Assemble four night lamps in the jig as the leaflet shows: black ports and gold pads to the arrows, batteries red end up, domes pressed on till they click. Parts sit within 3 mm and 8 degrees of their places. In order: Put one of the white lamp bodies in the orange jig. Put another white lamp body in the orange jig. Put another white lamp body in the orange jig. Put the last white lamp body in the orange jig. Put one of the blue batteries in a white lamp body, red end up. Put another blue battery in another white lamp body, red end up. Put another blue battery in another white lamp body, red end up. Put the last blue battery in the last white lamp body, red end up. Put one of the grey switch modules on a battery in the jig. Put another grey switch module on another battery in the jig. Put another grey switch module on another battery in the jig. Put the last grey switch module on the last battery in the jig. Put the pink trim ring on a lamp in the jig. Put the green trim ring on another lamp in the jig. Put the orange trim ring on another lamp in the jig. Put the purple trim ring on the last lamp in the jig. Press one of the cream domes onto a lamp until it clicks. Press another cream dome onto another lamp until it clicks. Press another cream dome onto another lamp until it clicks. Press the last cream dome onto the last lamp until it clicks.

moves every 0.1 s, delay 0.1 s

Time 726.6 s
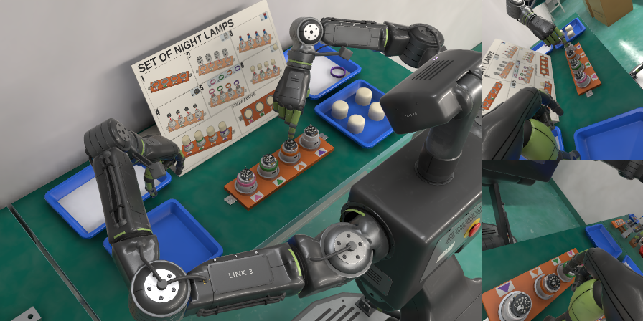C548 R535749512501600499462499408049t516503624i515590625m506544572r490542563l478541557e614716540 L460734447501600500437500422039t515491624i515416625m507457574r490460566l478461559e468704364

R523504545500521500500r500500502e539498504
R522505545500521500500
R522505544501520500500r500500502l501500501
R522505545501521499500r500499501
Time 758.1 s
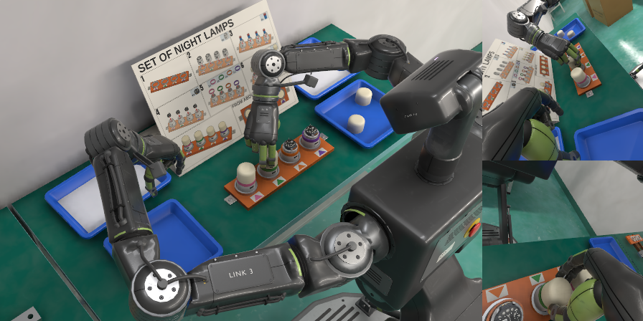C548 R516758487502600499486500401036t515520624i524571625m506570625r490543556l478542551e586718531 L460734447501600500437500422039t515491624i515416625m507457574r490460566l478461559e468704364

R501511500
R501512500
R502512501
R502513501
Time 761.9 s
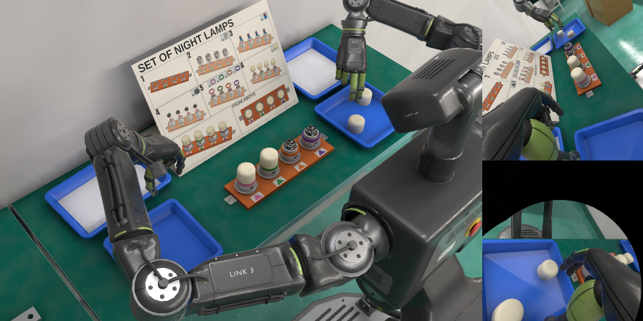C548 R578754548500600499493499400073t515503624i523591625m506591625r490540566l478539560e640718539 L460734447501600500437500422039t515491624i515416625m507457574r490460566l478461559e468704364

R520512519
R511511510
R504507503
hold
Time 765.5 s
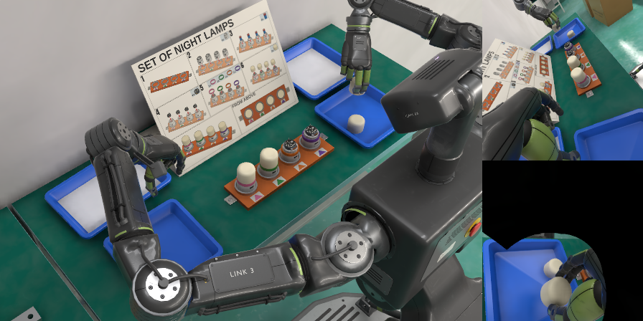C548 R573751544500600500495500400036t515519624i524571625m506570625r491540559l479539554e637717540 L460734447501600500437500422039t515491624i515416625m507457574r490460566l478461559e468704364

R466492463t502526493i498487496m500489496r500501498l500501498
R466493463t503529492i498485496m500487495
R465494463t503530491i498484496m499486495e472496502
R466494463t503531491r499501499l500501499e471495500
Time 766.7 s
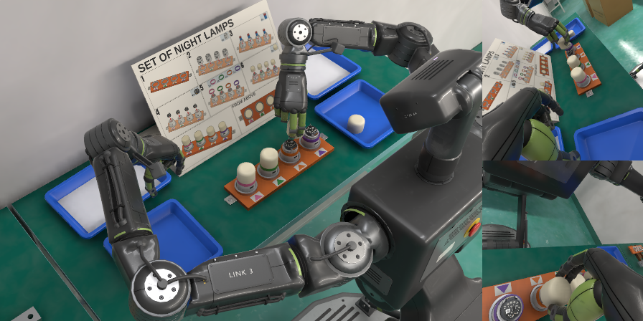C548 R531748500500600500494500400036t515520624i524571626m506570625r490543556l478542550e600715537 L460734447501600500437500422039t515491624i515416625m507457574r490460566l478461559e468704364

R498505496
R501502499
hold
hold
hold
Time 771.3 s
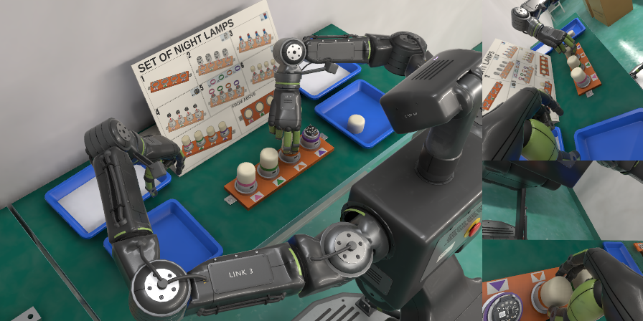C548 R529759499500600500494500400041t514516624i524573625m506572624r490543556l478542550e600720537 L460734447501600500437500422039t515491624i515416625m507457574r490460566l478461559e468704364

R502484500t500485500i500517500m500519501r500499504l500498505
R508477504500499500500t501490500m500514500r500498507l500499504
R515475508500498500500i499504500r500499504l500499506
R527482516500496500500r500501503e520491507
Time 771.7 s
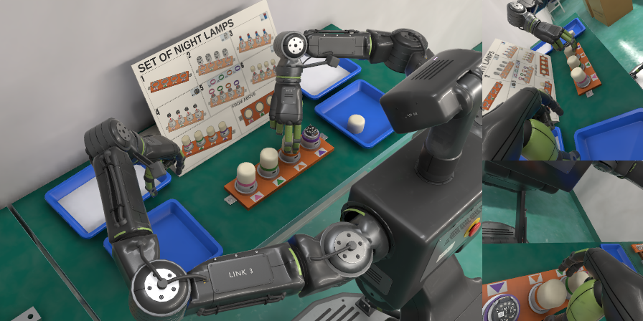C548 R531751500500600500495500400073t515503624i524591625m506591625r490541561l478540555e602716538 L460734447501600500437500422039t515491624i515416625m507457574r490460566l478461559e468704364

R537493523500494500500r500500502l501499504e530497508
R542501527500493500500r500500502e534502507
R543504526500493499500e533505505
R542506526500493499500r500499501e533503504
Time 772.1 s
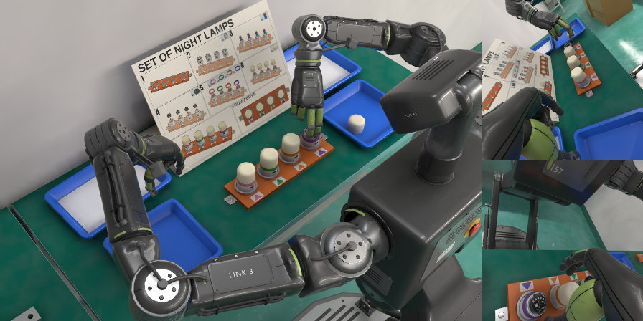C548 R547749510499600500504500400074t515502624i524591626m506591625r490541564l479539559e616716541 L460734447501600500437500422039t515491624i515416625m507457574r490460566l478461559e468704364

R541507526500492499500r500499501
R542508526500492500500r500499501
R541509525500493500500
R536512522500494499500
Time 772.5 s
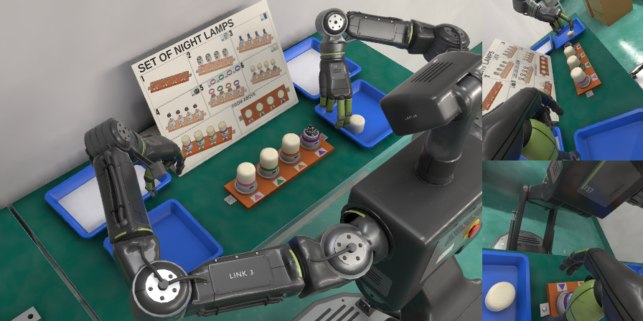C548 R565752521499600500515500401074t515502624i524591626m506591625r490540565l479539559e631719541 L460734447501600500437500422039t515491624i515416625m507457574r490460566l478461559e468705364

R530514518500495499500e523503497
R519513512
R510512506
R504507502
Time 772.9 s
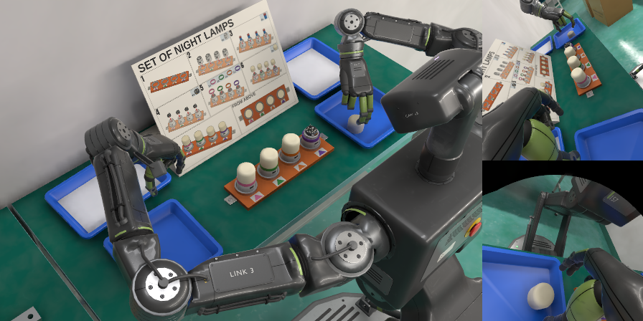C548 R575758528500600500521500402074t515502624i524591626m506591625r490540566l479539559e638720540 L460734447501600500437500422039t515491624i515416625m507457574r490460566l478461559e468704364

R502501500
hold
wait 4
R500499499
hold
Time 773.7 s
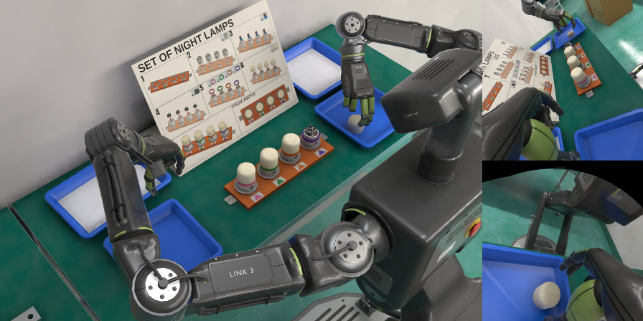C548 R576759529500600500521500402074t515502624i524591626m506591625r490540566l479539559e638721540 L460734447501600500437500422039t515491624i515416625m507457574r490460566l478461559e468704364

hold
hold
R501503499t500506500i500496500m500495500
R501508499
R502511499i500496500m500495500
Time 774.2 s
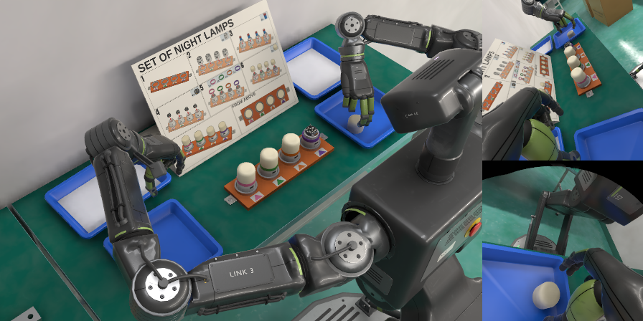C548 R576761528500600500521500402069t515505624i524589626m506589625r490540566l479539559e638721539 L460734447501600500437500422039t515491624i515416625m507457574r490460566l478461559e468704364

R501513499t500505500i500496500m501495500
R501514499t500505500i500496500m501495500
R501513500i500496500m500495500
R501509500t499504500i500496500m500495500
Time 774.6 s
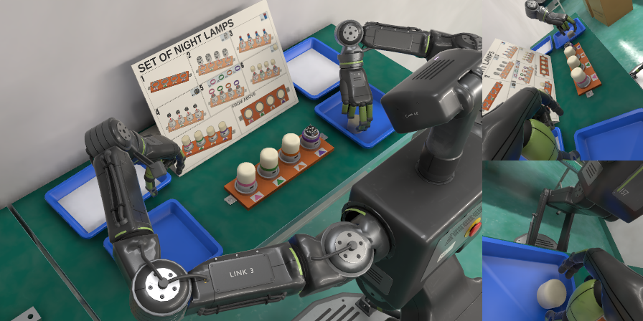C548 R576766528500600500521500402057t516511624i524584626m507582625r490540566l479539559e639724539 L460734447501600500437500422039t515491624i515416625m507457574r490460566l478461559e468704364

R501506500t499504500i500495500m500495500
R501503499t500504500i500495500m500495500
Rt500504500i500495500m500495500
R501499500t500504500i500495500m500495500
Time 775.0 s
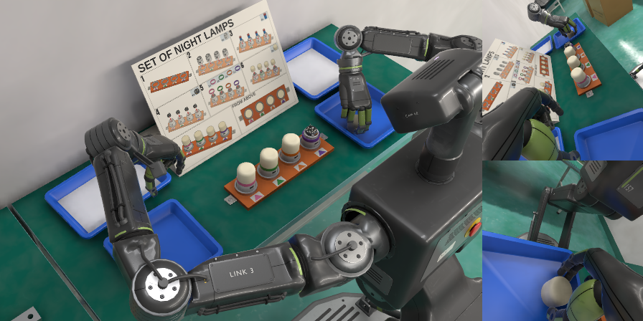C548 R576769528500600500521500402047t515516624i524578626m506576625r490540566l479539559e639724539 L460734447501600500437500422039t515491624i515416625m507457574r490460566l478461559e468704364

Rt500504500i500495500m500495500
Rt500504500i500494500m500495500
R501498499t500499500i500494500m500501500
R500491499t500501500i500499500m500499500
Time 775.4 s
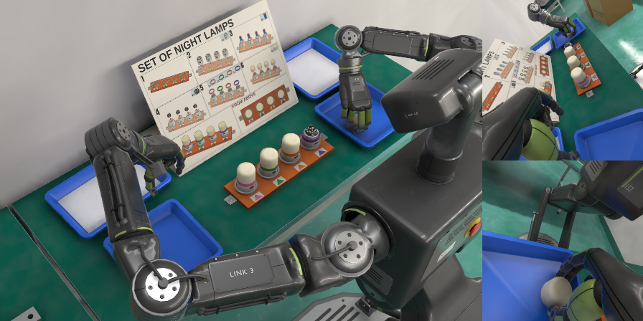C548 R576769528500600500521500402040t515518625i524572626m506572625r490540566l479539559e639724539 L460734447501600500437500422039t515491624i515416625m507457574r490460566l478461559e468704364

R499481499t501514497i499495498m500494498r500500499l500501499
R495470497t502526494i499490497m499488496r500500497l500500497
R488463493t502524495m499490497l501500497e487486503
R476464487t502523495i499488498m500489497r500500497l501501497e475485504
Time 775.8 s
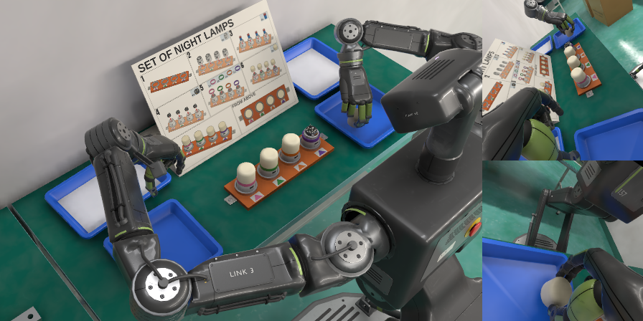C548 R574760528500600500521500402037t515520624i524572625m506571625r490540564l479539558e636720540 L460734447501600500437500422039t515491624i515416625m507457574r490460566l478461559e468704364

R465469481r500500497l501501497e463486504
R458478477t502524494i498487497m500488496e457489502
R456485475t502525494m499487496r500500497l500500498
R458492476t502527492i498486496m499486495l500500498
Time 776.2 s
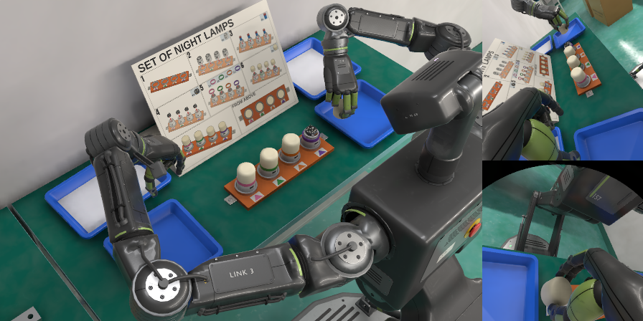C548 R558748519501600500521500402036t515520624i524572626m506571625r490540560l479540554e618715541 L460734447501600500437500422039t515491624i515416625m507457574r490460566l478461559e468704364

R464499480t503529492i498485496r500501497l500500498
R476505486t503531491i498484496m500485495l500501498
R488509492
R496506497t503531490r499501499
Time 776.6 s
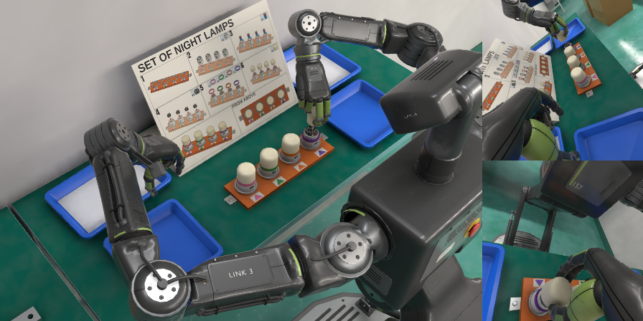C548 R544749512501600500521500402036t515520624i524571625m506570625r491541557l479540552e607716539 L460734447501600500437500422039t515491624i515416625m507457574r490460566l478461559e468704364

Rl500501499
hold
Rr500501499
R501500500
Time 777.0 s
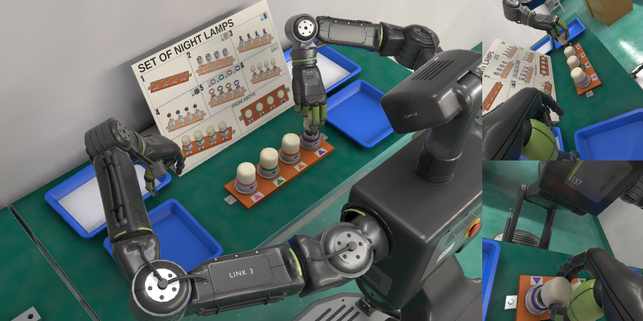C548 R543750511500600500521500402036t515520624i524571625m506571625r490542556l478542551e606717539 L460734447501600500437500422039t515491624i515416625m507457574r490460566l478461559e468704364

R502502501500500501500
R502504501
R502506500
R501508500
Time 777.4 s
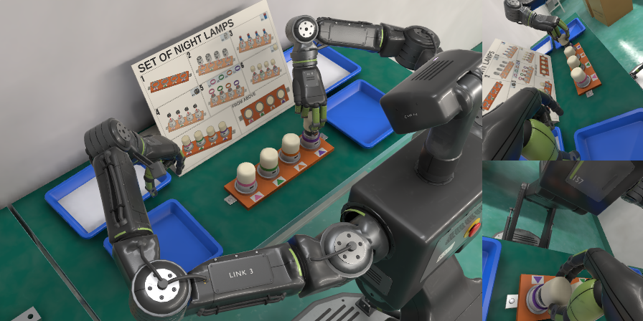C548 R544752512500600500521500402036t515520624i524571625m506571625r490542556l478542551e607718539 L460734447501600500437500422039t515491624i515416625m507457574r490460566l478461559e468704364

R501509500e500502500
R501510500e501502500
R502509500
R502508499
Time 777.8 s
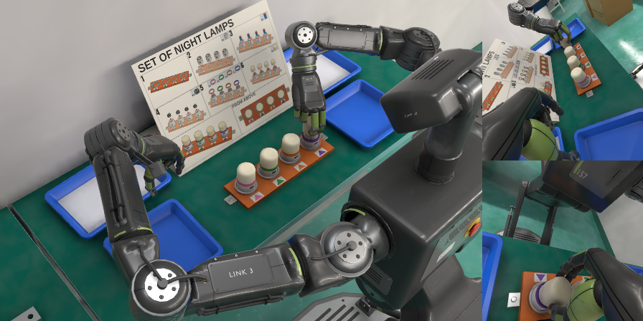C548 R544756512500600500521500402036t515520624i524571625m506571625r490542556l478542551e608719539 L460734447501600500437500422039t515491624i515416625m507457574r490460566l478461559e468704364

R501505499
R501503500
R501504500
R502506500
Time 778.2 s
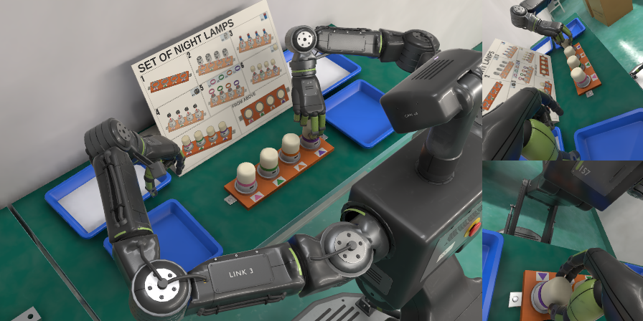C548 R544758511500600500521500402036t515520624i524571625m506571625r490542556l478542551e608720539 L460734447501600500437500422039t515491624i515416625m507457574r490460566l478461559e468704364

R502508500
R501510500
R501512501
R501512501
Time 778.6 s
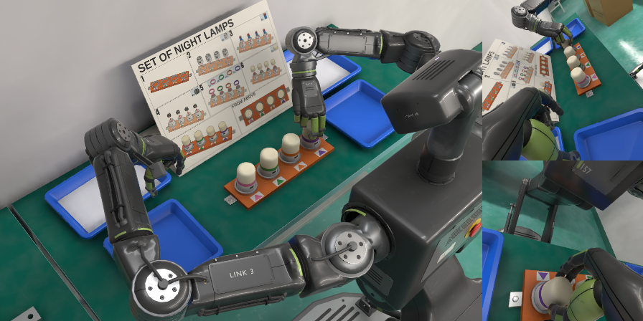C548 R544759511499600500521500402036t515520624i524571625m506570625r490542556l478542551e608721539 L460734447501600500437500422039t515491624i515416625m507457574r490460566l478461559e467704364

R501513501
R501513501
hold
hold
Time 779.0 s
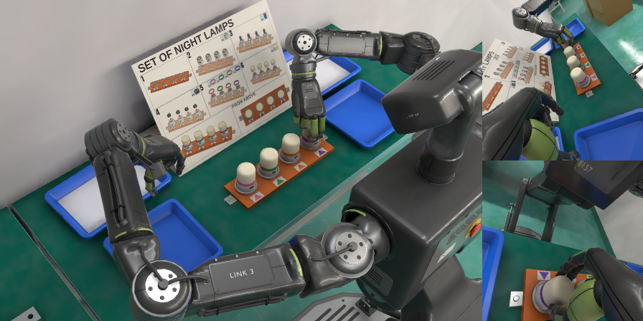C548 R543760511499600500521500402035t516520624i524571625m506569624r490542556l478542551e608722539 L460734447501600500437500422039t515491624i515416625m507457574r490460566l478461559e468704364

R502505501500500500500
R502502501
R501499501
R501497500
R501497500
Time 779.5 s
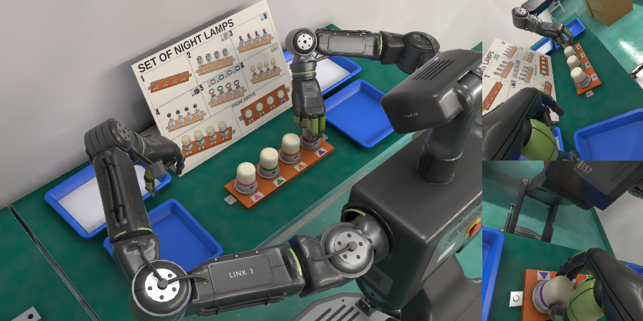C548 R543759512499600500521500402036t516520624i524571625m506570625r490542556l478542551e608721539 L460734447501600500437500422039t515491624i515416625m507457574r490460566l478461559e467704364

R502497500
hold
hold
hold
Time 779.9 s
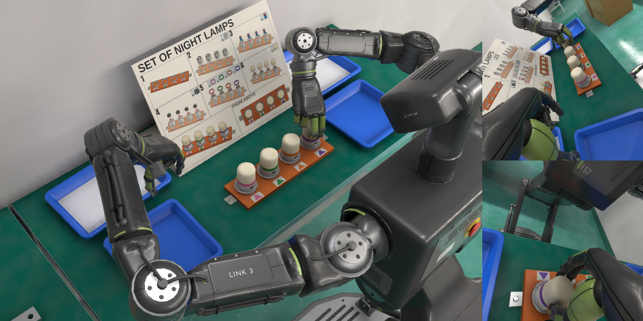C548 R544759511499600500521500402036t516520624i524571625m506570625r490542556l478542551e608721539 L460734447501600500437500422039t515491624i515416625m507457574r490460566l478461559e468704364

hold
hold
R502499501
hold
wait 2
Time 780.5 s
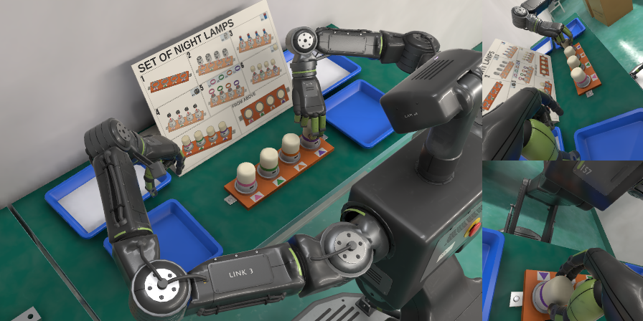C548 R544759512499600500521500402036t515520624i524571625m506570625r490542556l478542551e608721539 L460734447501600500437500422039t515491624i515416625m507457574r490460566l478461559e468704364

Rt501516497i499492498m500492498
Rt500499500i500499500m500499500
Rt500498500i500502500m500502500
R501498500t500496500i500504500m500504500
R501491500t500492500i500511500m500511500r500499502l500499501
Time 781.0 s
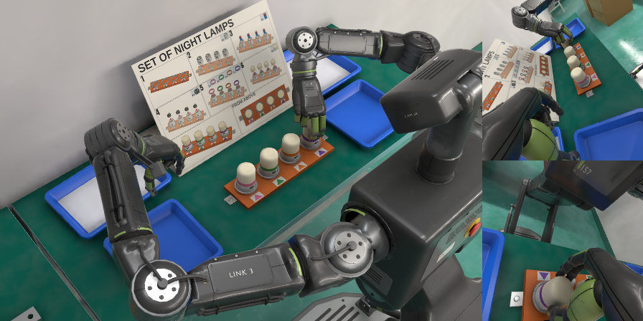C548 R544759512499600500521500402041t515517624i524574626m506572625r490542556l478542551e608721539 L460734447501600500437500422039t515491624i515416625m507457574r490460566l478461559e468704364

R501481500t500483500i500519500m500521500r500497503l500498505
R502469500t500487500i500515500m500516500r500499506l501498505e497483500 Le500500500
R504459501t500493500i500507500r500499504l501498504e498477500 Le500500500
R509454506m501501500r500500503l501500504e502477500
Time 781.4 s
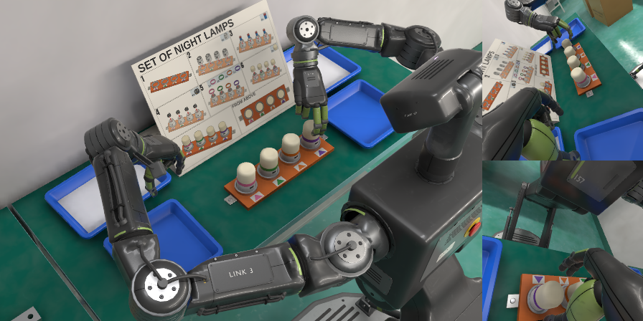C548 R544747512499600500521500402074t515502624i524591626m506591625r490540561l479539556e608715539 L460734447501600500437500422039t515491624i515416625m507457574r490460566l478461559e468704364

R516453512r500500502l500500503e507480501
R526459518r500500502l500500503e516482502 Le500500500
R533467523r500500502e526479502
R535479524r500500502e530483501
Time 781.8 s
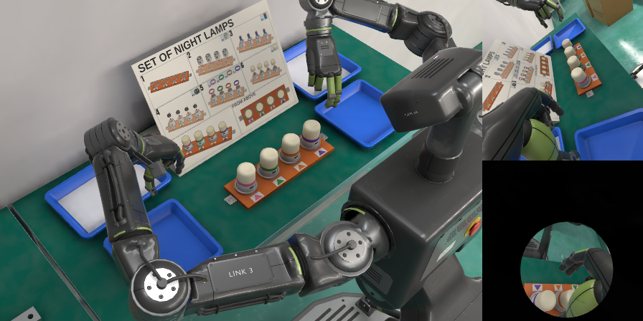C548 R554730519499600500521500402073t515502624i524591626m507591625r490540564l479539559e615706540 L460734447501600500437500422039t515491624i515416625m507457574r490460566l478461559e468704364

R533486523r500500502e526489501
R524499516e518497501
R513507509e510502501
R505507503e506501500
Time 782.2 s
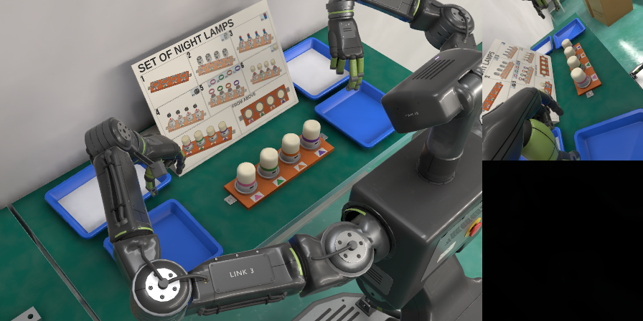C548 R564728526499600500521500402073t515502624i524591626m507591625r490540566l479539560e624704540 L460734447501600500437500422039t515491624i515416625m507457574r490460566l478461559e468704364

Re501500500
hold
hold
hold
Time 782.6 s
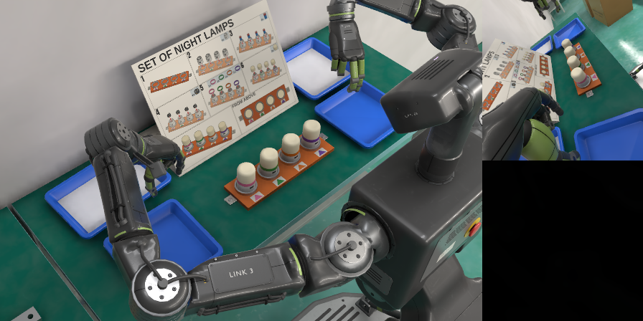C548 R564728527499600500521500402073t515502624i524591626m507591625r490540566l479539560e625704540 L460734447501600500437500422039t515491624i515416625m507457574r490460566l478461559e467704364

hold
hold
hold
hold
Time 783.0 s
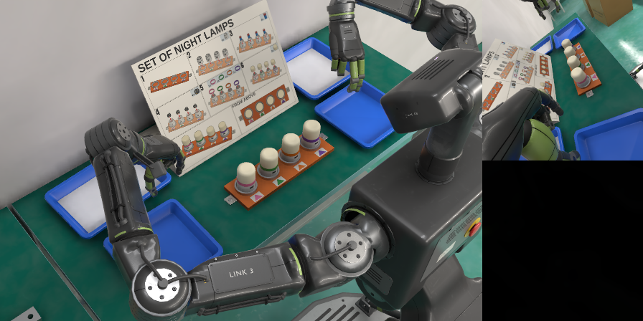C548 R564729527499600500521500402073t515502624i524591626m507591625r490540566l479539560e625704540 L460734447501600500437500422039t515491624i515416625m507457574r490460566l478461559e467704364

hold
hold
hold
hold
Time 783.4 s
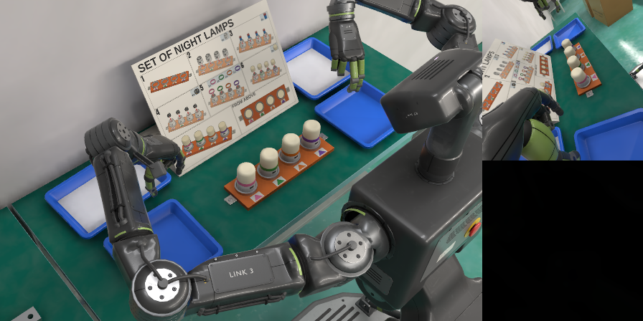C548 R564729527499600500521500402073t515502624i524591626m507591625r490540566l479539560e624704540 L460734447501600500437500422039t515491624i515416625m507457574r490460566l478461559e467704364

done
